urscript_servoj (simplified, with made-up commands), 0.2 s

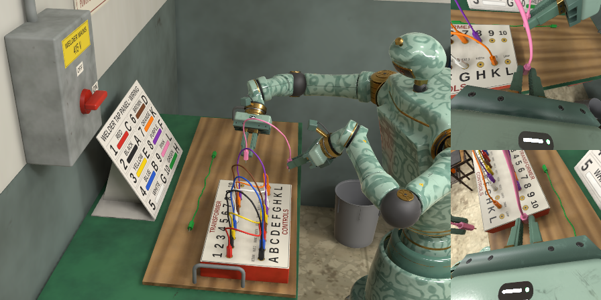R joints 96 37 -69 93 110 -70 8, 639 -64 139, 33 65 -69, 90 -45 0, 14. L joints 100 38 -78 132 73 -83 84, 519 24 139, 61 -50 -62, -63 -78 1, 14. Torso joints 184. Base. Camera 1019 1440 993, -18 -86 -48, -98 20 1
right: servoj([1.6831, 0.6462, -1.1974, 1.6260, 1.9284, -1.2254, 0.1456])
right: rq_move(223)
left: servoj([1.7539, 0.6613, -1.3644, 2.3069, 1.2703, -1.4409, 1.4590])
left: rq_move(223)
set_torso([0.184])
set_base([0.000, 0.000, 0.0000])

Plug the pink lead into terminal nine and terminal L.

right: servoj([1.6825, 0.6456, -1.1970, 1.6260, 1.9277, -1.2241, 0.1452])
right: rq_move(255)
left: servoj([1.7540, 0.6624, -1.3647, 2.3071, 1.2704, -1.4415, 1.4591])
left: rq_move(255)
